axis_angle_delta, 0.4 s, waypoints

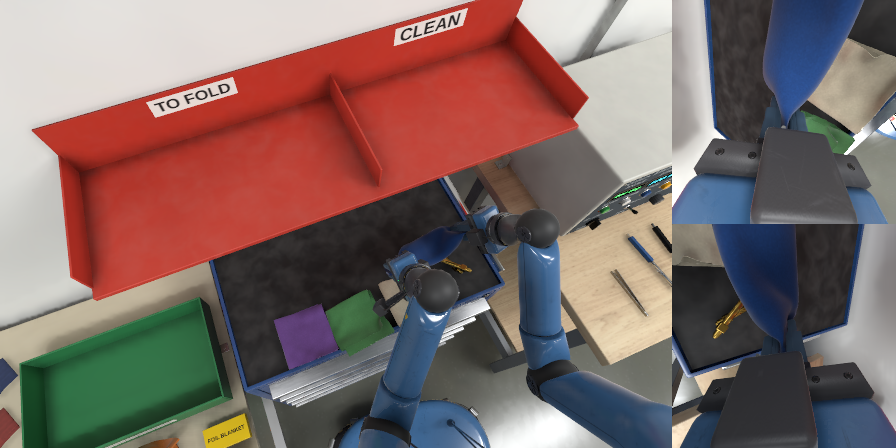R 578 -129 115, 45 31 -84, 80 27 53, 11. L 516 51 116, 52 12 -84, -80 -27 -53, 12. Base. Camera 228 222 991, 44 -7 -90, -19 -98 -2

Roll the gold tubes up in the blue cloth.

right position: 0.0 0.0 0.0; rotation: -0.47 -0.38 0.80 0.2; gripper: 0.6
left position: 0.0 0.0 0.0; rotation: -0.38 0.71 -0.59 0.4; gripper: 0.8
base: 0.0 0.0 1.2
